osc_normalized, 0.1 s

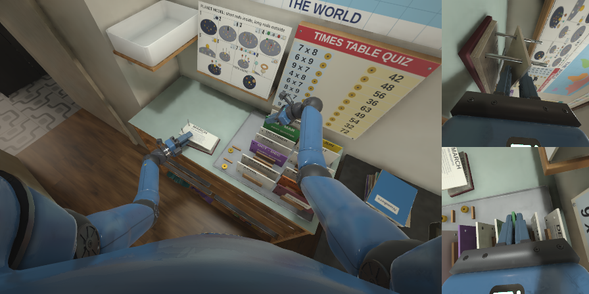R 704 -183 124, 30 57 -77, 88 -47 0, 8. L 609 205 70, 71 -70 1, 0 0 100, 21. Base. Camera 99 6 821, 52 4 -85, 8 -100 0

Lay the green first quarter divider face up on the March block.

[-0.006, 0.004, 0.106, 0.000, 0.000, 0.000, 0.99, 0.001, -0.004, -0.025, 0.000, 0.000, 0.000, 0.24, 0.000, 0.000, 0.000]
